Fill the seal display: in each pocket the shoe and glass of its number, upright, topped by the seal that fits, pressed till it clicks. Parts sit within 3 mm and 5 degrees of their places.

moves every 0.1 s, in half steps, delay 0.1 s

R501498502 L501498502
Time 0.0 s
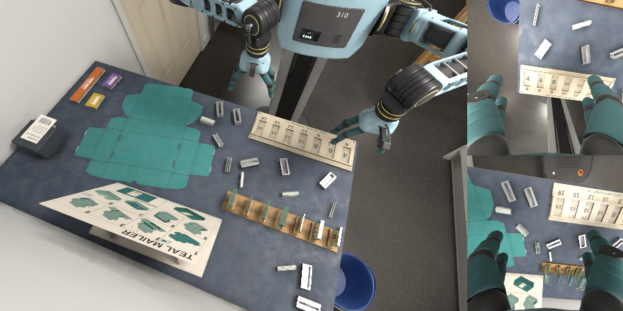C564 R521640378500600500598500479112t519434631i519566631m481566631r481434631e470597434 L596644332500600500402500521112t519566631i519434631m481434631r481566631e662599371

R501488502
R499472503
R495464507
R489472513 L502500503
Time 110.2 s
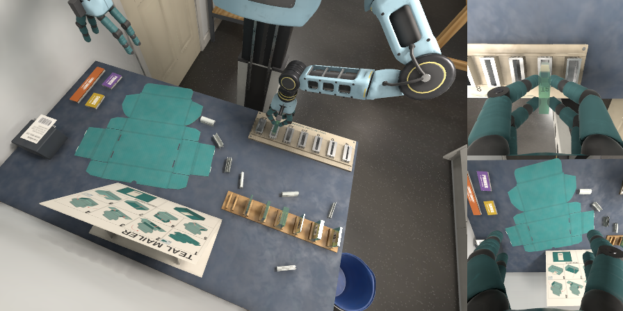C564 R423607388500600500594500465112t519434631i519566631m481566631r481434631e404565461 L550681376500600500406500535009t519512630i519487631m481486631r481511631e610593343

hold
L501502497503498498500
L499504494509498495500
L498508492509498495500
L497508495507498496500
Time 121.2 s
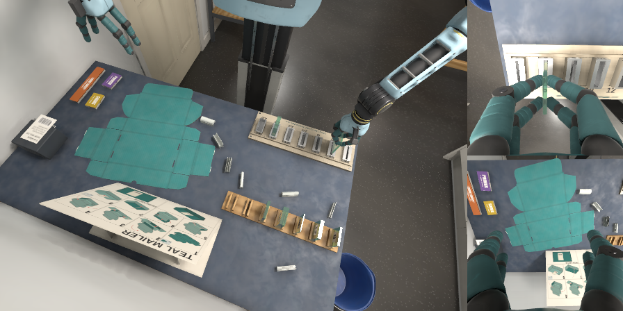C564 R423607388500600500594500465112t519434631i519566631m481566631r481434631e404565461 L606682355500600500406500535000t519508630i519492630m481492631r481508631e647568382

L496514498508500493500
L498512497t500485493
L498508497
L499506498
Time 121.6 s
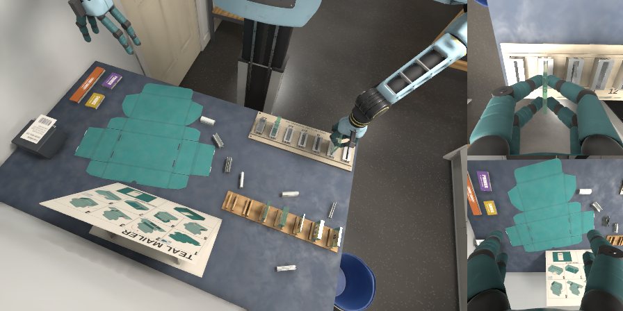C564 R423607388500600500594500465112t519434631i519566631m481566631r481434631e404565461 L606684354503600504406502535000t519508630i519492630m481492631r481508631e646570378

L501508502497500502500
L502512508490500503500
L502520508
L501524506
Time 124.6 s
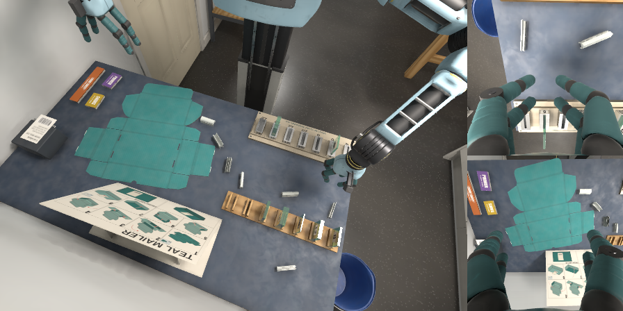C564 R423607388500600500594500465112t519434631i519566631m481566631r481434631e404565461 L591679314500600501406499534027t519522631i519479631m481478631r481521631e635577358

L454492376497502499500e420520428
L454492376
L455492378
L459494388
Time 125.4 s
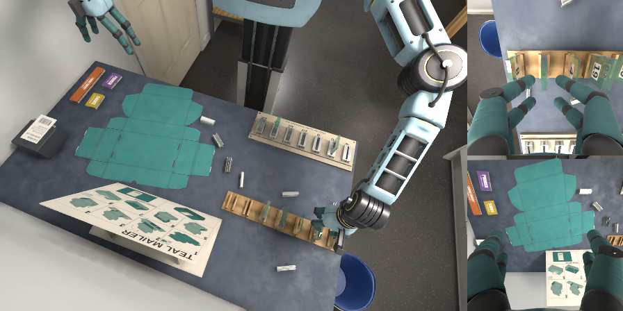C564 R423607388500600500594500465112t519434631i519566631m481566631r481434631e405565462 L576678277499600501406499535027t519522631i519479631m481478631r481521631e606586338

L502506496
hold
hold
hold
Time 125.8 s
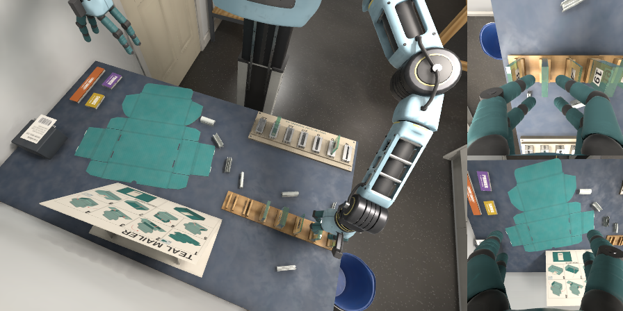C564 R423607388500600500594500465112t519434631i519566631m481566631r481434631e405565462 L576680275500600500406500535027t519522631i519479631m481478631r481521631e602587338

L501512502
L501524502
L502538503500498500500
L502544503
L502542503
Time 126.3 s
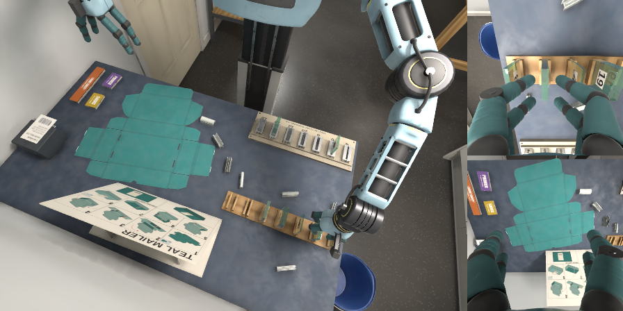C564 R423607388500600500594500465112t519434631i519566631m481566631r481434631e405565462 L576683275500600500406500535027t519522631i519479631m481478631r481521631e600590338

L501536502
L501522502
hold
hold
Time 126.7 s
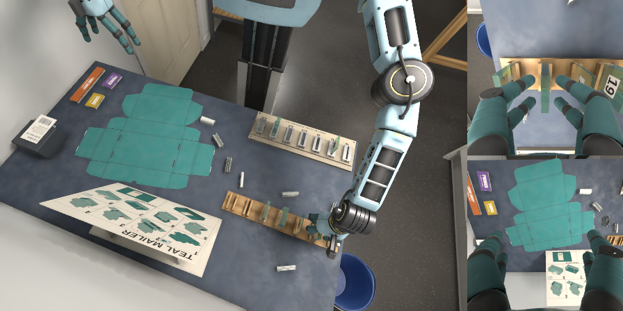C564 R423607388500600500594500465112t519434631i519566631m481566631r481434631e405565462 L576690275500600500406500534027t519522631i519479631m481478631r481521631e595594338

Lt500496500i500504500m500505500r500496500
hold
Li500504500m500505500r500496500
Lt500496500i500504500m500505500r500496500
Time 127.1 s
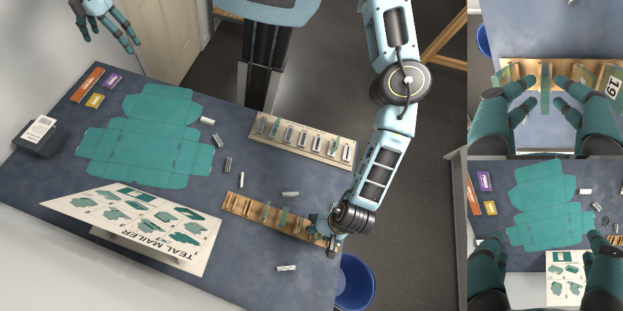C564 R423607388500600500594500465112t519434631i519566631m481566631r481434631e405565462 L576690275500600500406500534022t519519631i519481631m481481631r481519631e594595338

Li500504500m500505500r500496500
Lt500496500i500504500m500505500r500496500
Lt500496500i500504500m500505500r500496500
Li500504500m500505500r500496500
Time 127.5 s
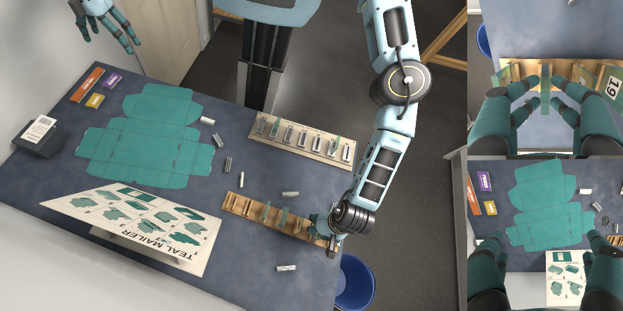C564 R423607388500600500594500465112t519434631i519566631m481566631r481434631e405565462 L576690275500600500406500534012t519514631i519486631m481487631r481514631e594595338

Lt500501500i500504500m500500499r500498500
Lt500498500i500504499m500506498r500496499
Lt500490496i500514493m500516492r500485493
Lt500483492i500523487m500526486r500475486
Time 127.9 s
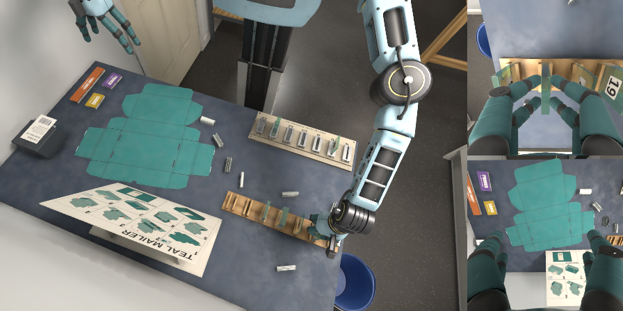C564 R423607388500600500594500465112t519434631i519566631m481566631r481434631e405565462 L576690275500600500406500534009t519514631i519488631m481488631r481513631e594595338

L501494502t500482491i500526485m500528484r500472484
L501476502i500525486r500473485
L500454504
L501442513
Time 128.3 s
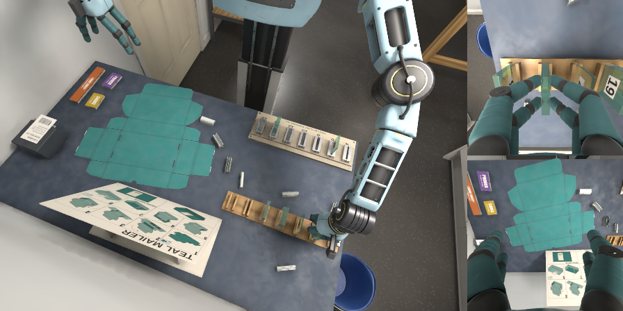C564 R423607388500600500594500465112t519434631i519566631m481566631r481434631e405565462 L576689275500600500406500535006t519512630i519490630m481490631r481512630e595594338

L498442529
L494458559
L491474588
L486488616
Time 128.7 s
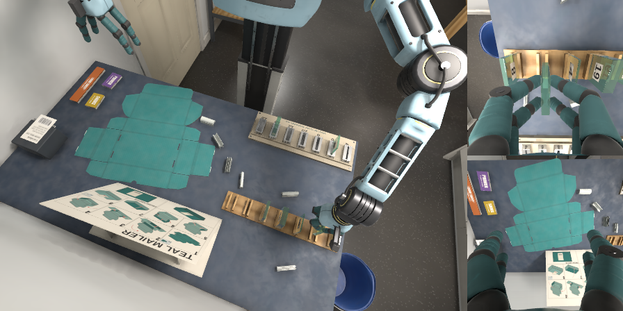C564 R423607388500600500594500465112t519434631i519566631m481566631r481434631e405565462 L575680281500600499406501535006t519512630i519490630m481490631r481512630e606587339

L485494631
L484496641
L483498643e554480534
L482496642
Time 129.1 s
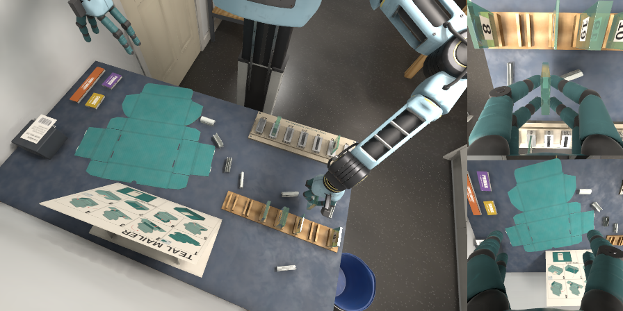C564 R423607388500600500594500465112t519434631i519566631m481566631r481434631e405565462 L573679303500600499406501535006t519511630i519489630m481490631r481512630e619582345

L482498642
L482496642
L482498642
L482498642
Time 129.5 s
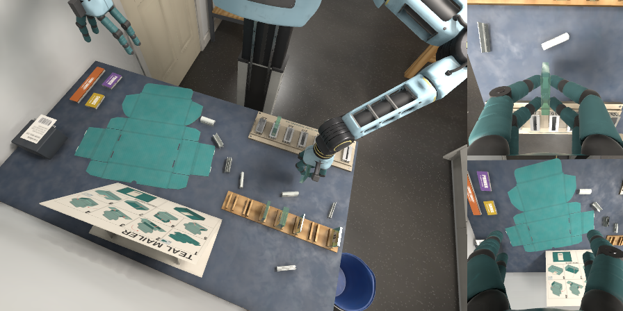C564 R423607388500600500594500465112t519434631i519566631m481566631r481434631e404565462 L570679327500600499406500535006t519511630i519489630m481490631r481512630e627580350

L482498642
L484496641
L483496639
L484498629e493520500
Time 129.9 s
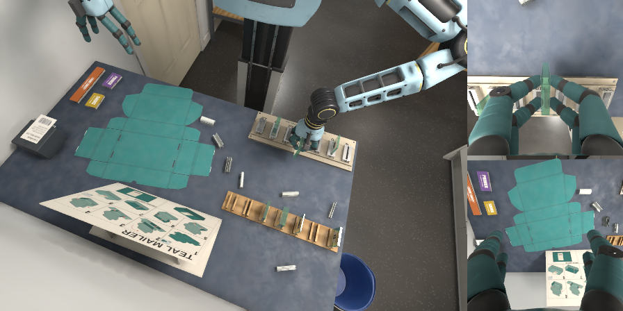C564 R423607388500600500594500465112t519434631i519566631m481566631r481434631e404565461 L567678351500600499406500534006t519511630i519489630m481490631r481512630e631581354

L485502615
L490512584
L494522554
L497520527
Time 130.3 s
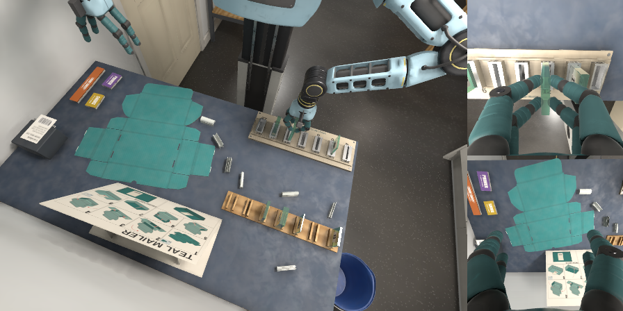C564 R423607388500600500594500465112t519434631i519566631m481566631r481434631e404565461 L564680370500600500406500534006t519511630i519489630m481490631r481512630e628587354

hold
hold
hold
L502504499503502498500
L502510496507502496500
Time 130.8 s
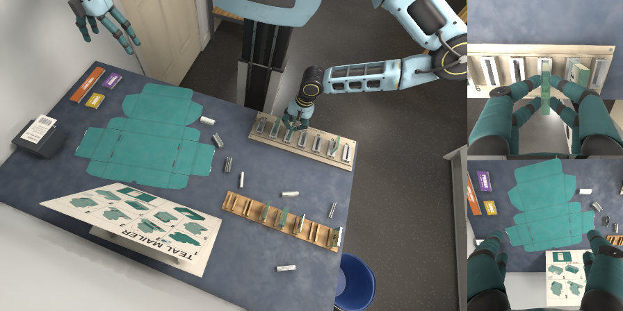C564 R423607388500600500594500465112t519434631i519566631m481566631r481434631e404565461 L564681371500600500406500534006t519511630i519489630m481490631r481512630e627588354

L501514495509502495500
L501512495
L500508496
L501506497
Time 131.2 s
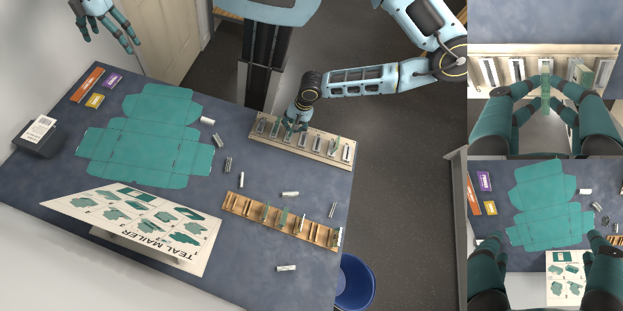C564 R423607388500600500594500465112t519434631i519566631m481566631r481434631e404565461 L564684370502600504407501536006t519511630i519489630m481490631r481512630e626588352

L501508502495500503500
L504512507490500503500
L502520508490500503500
L501522506
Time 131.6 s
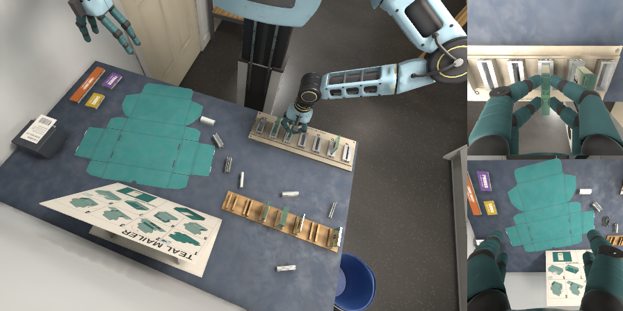C564 R423607388500600500594500465112t519434631i519566631m481566631r481434631e404565461 L564685370502600502407501536006t519511630i519489630m481490631r481512630e626589353

L502518503
hold
Lt500484492i500525485m500526485
hold
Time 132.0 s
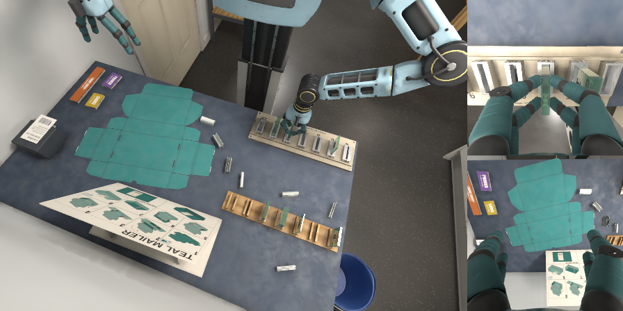C564 R423607388500600500594500465112t519434631i519566631m481566631r481434631e404565461 L564688370501600500407501535006t519511630i519489630m481490631r481512630e625591353

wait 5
L504502502t500492497i500513494m500514494r500486494
Lt500500499i500501500m500499500r500499500
Lt500502500i500498500m500498500r500502500
Lt500504500i500496500m500496500r500504500
L501502502t500505501i500494500m500493500r500506500
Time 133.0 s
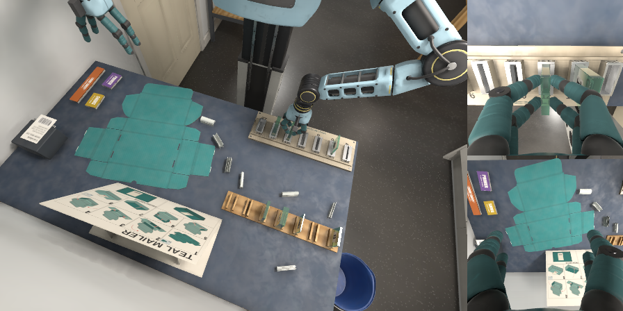C564 R422607388500600500594500465112t519434631i519566631m481566631r481434631e404565461 L564688370501600500407501535009t519513630i519488631m481488631r481513631e625591353

Lt500506501i500493500m500493500r500506500
Lt500503501i500495500m500495500r500504500
hold
L501488502
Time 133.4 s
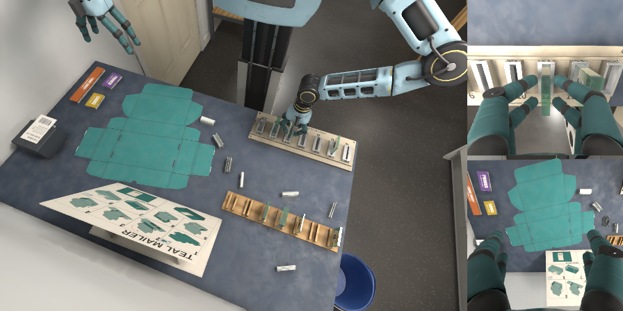C564 R423607388500600500594500465112t519434631i519566631m481566631r481434631e404565461 L564689370501600500407501535021t519519631i519481631m481481631r481519631e625591353

L501466502
L499452494t500502500i500499500m500499500r500501500
L495448482501500502500
L486458460t500501500
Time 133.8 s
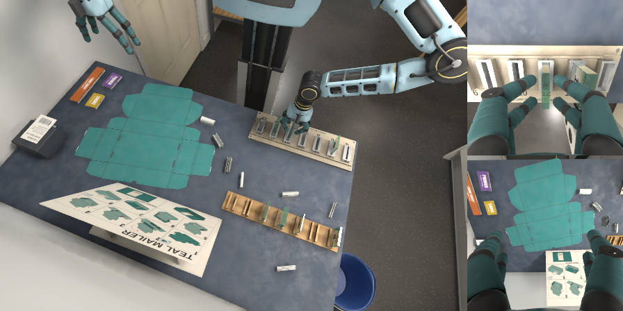C564 R423607388500600500594500465112t519434631i519566631m481566631r481434631e404565461 L564684370501600500407501536023t519519631i519480631m481480631r481520631e627589353

L475474429
L465488403
L457494384e461488460
L453494377e453492458
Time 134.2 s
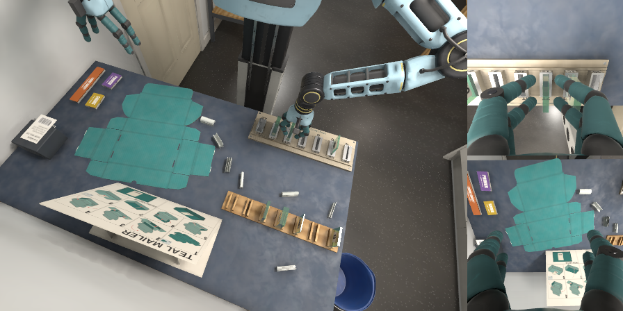C564 R423607389500600500594500465112t519434631i519566631m481566631r481434631e404565461 L561679360500600500407500536024t519520631i519480631m481480631r481521631e626586352

L452494376e450490457
L453494375
L453494375
L452494373
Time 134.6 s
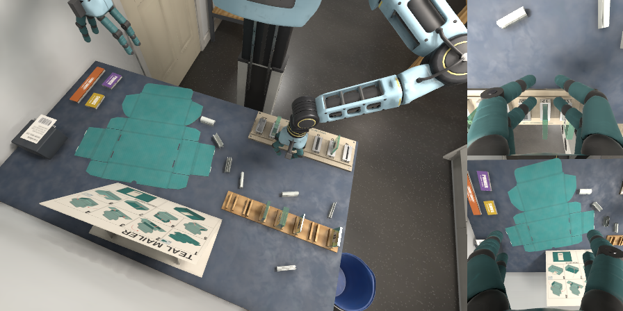C564 R423607388500600500594500465112t519434631i519566631m481566631r481434631e404565461 L552678338501600501407500535024t519520631i519480631m481480631r481521631e618585344

L452494373
L452494373
L453494375
L456494380498498501500
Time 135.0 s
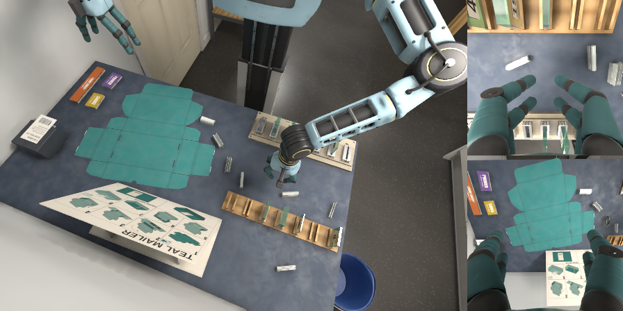C564 R423607388500600500594500465112t519434631i519566631m481566631r481434631e405565462 L544678316500600501407500535024t519520631i519480631m481480631r481521631e606585339

L459496388
L465502407
L477514435
L488518463496500500500
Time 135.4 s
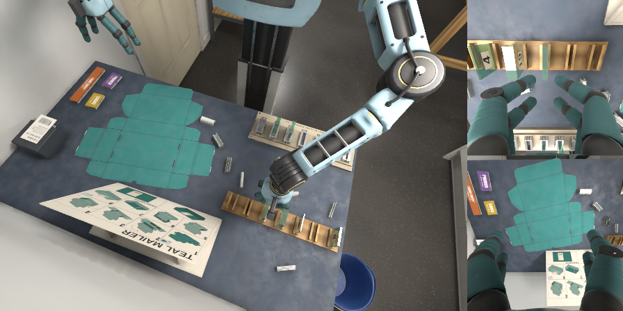C564 R423607388500600500594500465112t519434631i519566631m481566631r481434631e405565462 L536677296500600502406499535024t519520631i519480631m481480631r481521631e592588335

L498514485
hold
L504502500
hold
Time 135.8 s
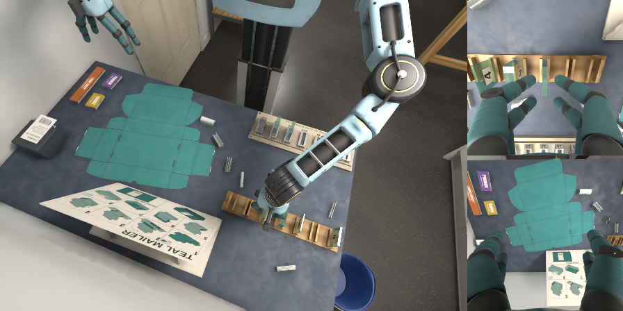C564 R422607388500600500594500465112t519434631i519566631m481566631r481434631e405565462 L534680291500600501406500535024t519520631i519480631m481480631r481521631e587590335

hold
hold
L501512502
L502524503
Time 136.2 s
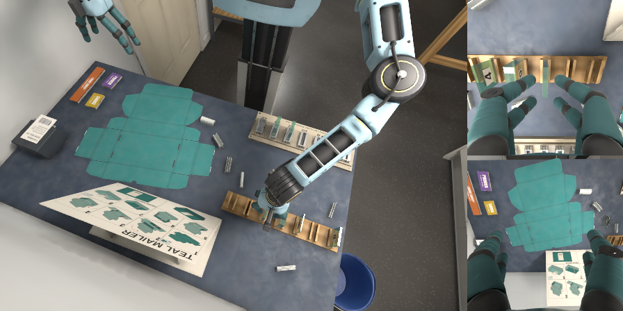C564 R422607388500600500594500465112t519434631i519566631m481566631r481434631e405565462 L534680291500600500406500535024t519520631i519480631m481480631r481521631e587590335

L502538503
L503546505500502500500
L502544503
L502536503
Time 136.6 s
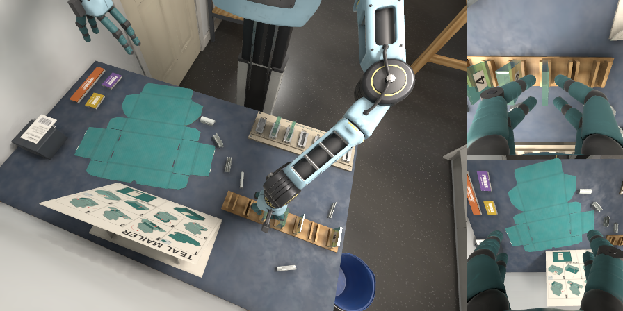C564 R423607388500600500594500465112t519434631i519566631m481566631r481434631e405565462 L534686291500600500406500535024t519520631i519480631m481480631r481521631e584593336

L501520502
hold
hold
Lt500495500i500504500m500505500r500495500
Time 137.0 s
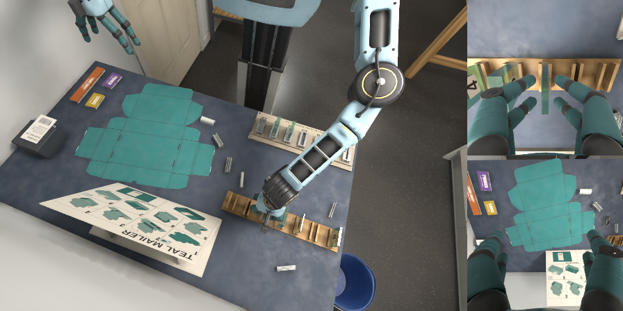C564 R422607388500600500594500465112t519434631i519566631m481566631r481434631e405565462 L534690291500600500406500535024t519520631i519480631m481480631r481521631e582596337

hold
Lt500495500m500505500
Lt500495500i500504500m500505500r500495500
Lt500495500i500504500m500505500r500496500
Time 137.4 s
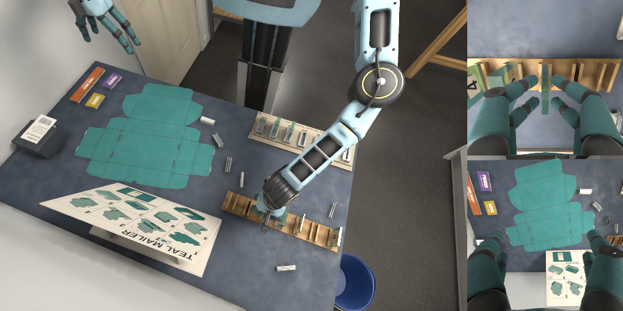C564 R422607388500600500594500465112t519434631i519566631m481566631r481434631e405565462 L534690291500600500406500535016t519515631i519483631m481484631r481516631e582596337

Lt500495500m500505500r500496500
Lt500495500i500504500m500505500r500495500
Lt499500500i500504500m500501500
Lt500500499i500501500r500501500
Lt500492496i500509496m500512495r500490496
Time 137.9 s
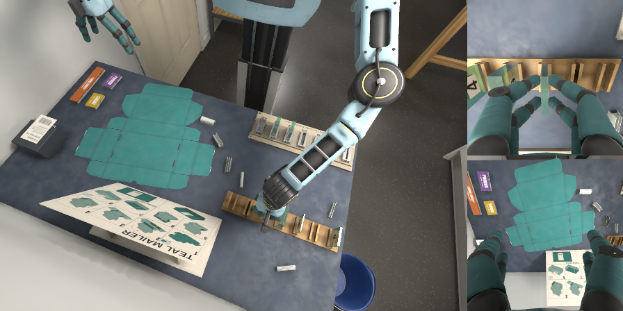C564 R422607388500600500594500465112t519434631i519566631m481566631r481434631e405565462 L534690291500600500407500536008t518511632i519487631m481488632r481512631e582596337

Lt500484493i500519491m500522489r500480490
Lt500480490i500526485m500529483r500472484
L503494501
L504476502
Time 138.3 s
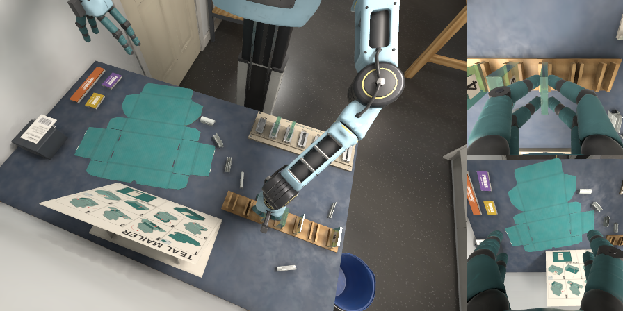C564 R422607388500600500594500465112t519434631i519566631m481566631r481434631e405565462 L534690291500600500407500536004t519509630i519489630m481490631r481510631e582596337

L505454504
L510442513
L517442525
L533460553
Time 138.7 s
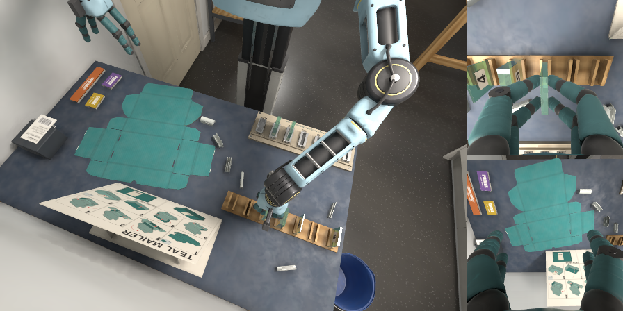C564 R422607388500600500594500465112t519434631i519566631m481566631r481434631e405565462 L535683292500600500407500536004t519509630i519489630m481490631r481510631e586592336

L548478579e582470506
L564492604
L569494617
L573496624
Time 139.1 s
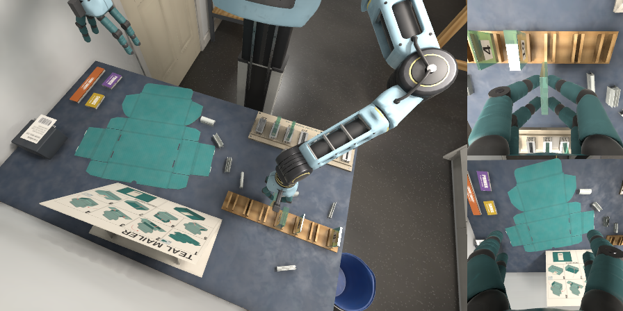C564 R422607388500600500594500465112t519434631i519566631m481566631r481434631e405565462 L543679305500600499407500536004t519509630i519489630m481490631r481510631e600587336

L574496626
L574498626
L574498626
L574498626
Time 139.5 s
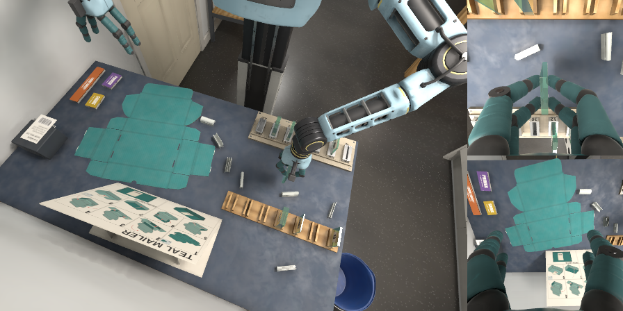C564 R423607388500600500594500465112t519434631i519566631m481566631r481434631e405565462 L555679326500600499407500535004t519509630i519489630m481490631r481510631e616584343

L574498626
L574498626
L572498625
L567498616
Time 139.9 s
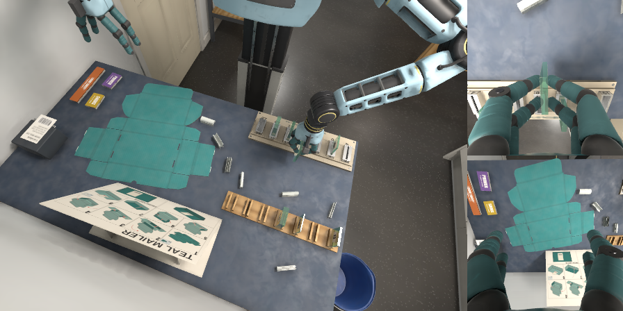C564 R423607388500600500594500465112t519434631i519566631m481566631r481434631e404565462 L568678347500600499407500536004t519509630i519489630m481490631r481510631e630582354

L560502604t500483491i500526485
L544512576
L529522550
L514520524
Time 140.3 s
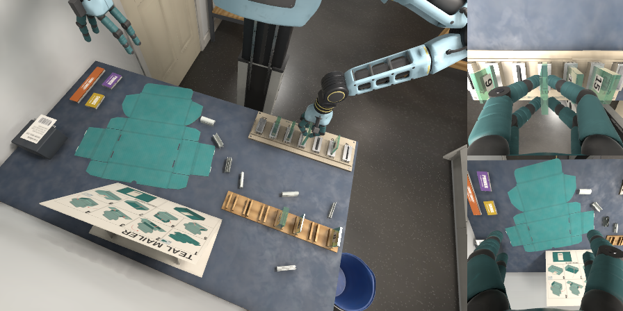C564 R423607389500600500594500465112t519434631i519566631m481566631r481434631e404565461 L577679364500600499407500535004t519509630i519489630m481490631r481510631e638579364

hold
hold
hold
hold
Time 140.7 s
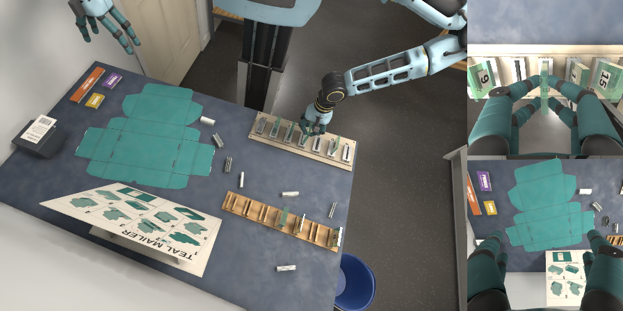C564 R423607388500600500594500465112t519434631i519566631m481566631r481434631e404565461 L578681365500600500406500535004t519509630i519489630m481490631r481510631e638579365

hold
L501500502
L500502500502500499500
L497508499505502497500e486504480
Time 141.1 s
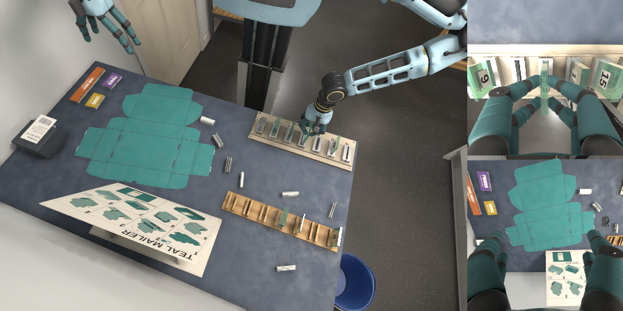C564 R423607388500600500594500465112t519434631i519566631m481566631r481434631e404565461 L578681365500600500407500535004t519509630i519489630m481490631r481510631e638579364

L497512499507502496500e484506477
L499514498507502496500t500484492
L499510498
L499506498
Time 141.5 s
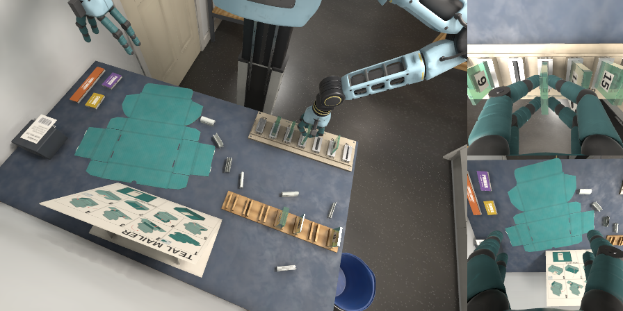C564 R423607388500600500594500465112t519434631i519566631m481566631r481434631e404565461 L578684365502600504407501536004t519509630i519489630m481490631r481510631e636580361

L500506500498500501500
L503510505493500504500
L504516507490500503500
L504522507
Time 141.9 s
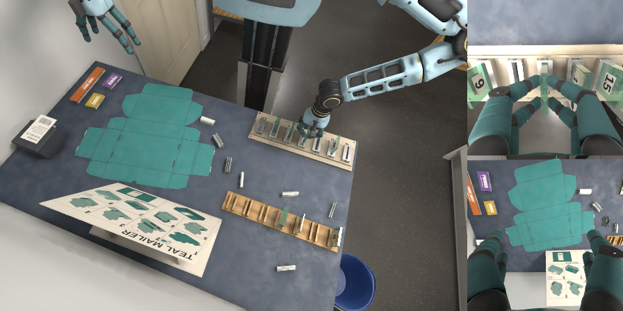C564 R423607388500600500594500465112t519434631i519566631m481566631r481434631e404565461 L578685365501600502407500536004t519509630i519489630m481490631r481510631e636581361

L501520506497500502500
hold
L501504502
hold
